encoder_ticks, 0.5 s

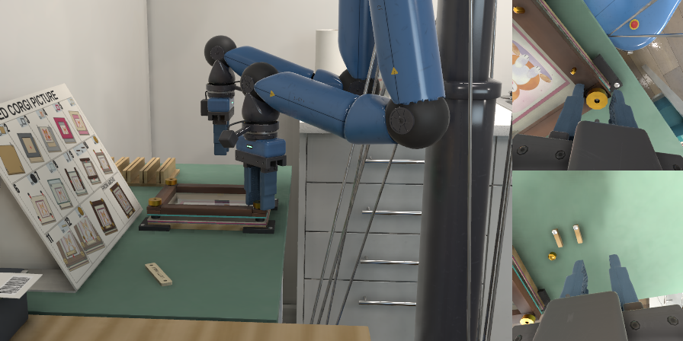R joints 5 -9 119 0 -110 -4, 370 -241 91, 0 0 -100, -2 -100 0, 30. L joints -37 -21 123 0 -102 -101, 259 80 57, 0 0 -100, -67 74 0, 34. Torso joints 739. Base. Camera 176 1349 418, 7 -97 -23, -100 -7 0
2102,1947,3404,2045,794,2006,30,1623,1811,3445,2046,889,903,34,739,0,0,2048

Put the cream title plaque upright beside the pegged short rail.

2102,1947,3404,2045,794,2006,30,1622,1814,3448,2047,881,1611,34,739,0,0,2048
